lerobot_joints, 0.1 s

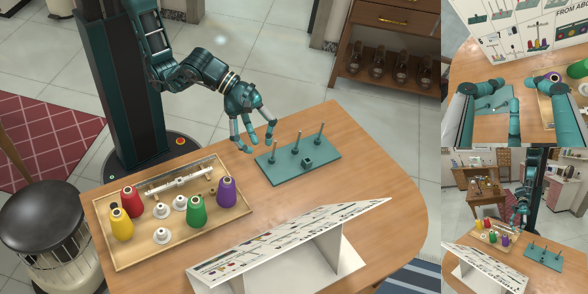R joints 1 21 117 27 -69 140, 617 39 201, 60 2 -80, -63 -60 -49, 41, tips 0 -29 152, 25 14 152, -25 14 152. Torso joints 673. Camera 1064 -415 950, -50 38 -77, 59 81 1
{"j1.pos": 1.2, "j2.pos": 20.6, "j3.pos": 117.4, "j4.pos": 26.5, "j5.pos": -69.4, "j6.pos": 140.5, "grip.pos": 27, "thumb_x.pos": 0.0, "thumb_y.pos": -28.6, "thumb_z.pos": 152.0, "index_x.pos": 24.9, "index_y.pos": 14.4, "index_z.pos": 151.9, "middle_x.pos": -24.5, "middle_y.pos": 14.2, "middle_z.pos": 152.1, "t1.pos": 672.9}

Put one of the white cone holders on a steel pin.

{"j1.pos": 8.8, "j2.pos": 19.4, "j3.pos": 118.3, "j4.pos": 31.9, "j5.pos": -71.3, "j6.pos": 137.3, "grip.pos": 27, "thumb_x.pos": 0.0, "thumb_y.pos": -29.0, "thumb_z.pos": 152.1, "index_x.pos": 25.0, "index_y.pos": 14.0, "index_z.pos": 151.7, "middle_x.pos": -24.0, "middle_y.pos": 14.1, "middle_z.pos": 152.2, "t1.pos": 672.9}
